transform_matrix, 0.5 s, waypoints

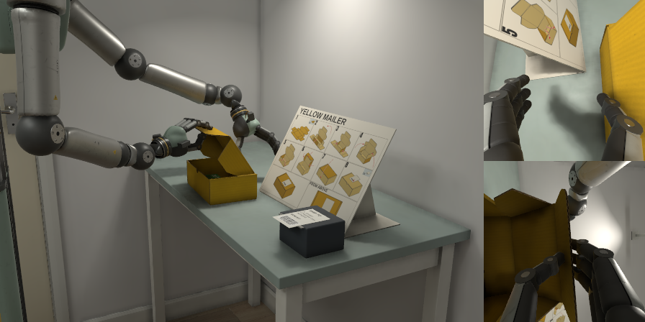R 499 20 206, 90 40 17, -18 -1 98, 0, tips 0 -7 144, 23 10 147, 0 8 146, -23 5 146. L 699 46 95, 23 -56 -80, -96 2 -29, 107, tips 0 63 145, 23 -62 147, 0 -62 147, -23 -63 147. Base. Camera 54 -1443 526, 35 90 -27, 93 -36 0
right matrix: -0.394 -0.182 0.901 0.499 0.917 -0.011 0.399 0.020 -0.062 0.983 0.171 0.206; gripper: 0.000; thumb: 0.000 -0.007 0.144; index: 0.023 0.010 0.147; middle: 0.000 0.008 0.146; ring: -0.023 0.005 0.146
left matrix: -0.175 -0.957 0.231 0.699 -0.828 0.017 -0.560 0.046 0.532 -0.289 -0.796 0.095; gripper: 0.107; thumb: 0.000 0.063 0.145; index: 0.023 -0.062 0.147; middle: 0.000 -0.062 0.147; ring: -0.023 -0.063 0.147
base: 0.000 0.000 0.000

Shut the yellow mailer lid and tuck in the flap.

right matrix: -0.391 -0.175 0.903 0.509 0.918 -0.004 0.397 0.021 -0.065 0.985 0.162 0.179; thumb: 0.000 0.014 0.132; index: 0.023 -0.007 0.140; middle: 0.000 -0.007 0.139; ring: -0.023 -0.011 0.138
left matrix: -0.174 -0.958 0.229 0.699 -0.828 0.016 -0.560 0.046 0.533 -0.287 -0.796 0.094; gripper: 0.113; thumb: 0.000 0.068 0.144; ring: -0.023 -0.062 0.147
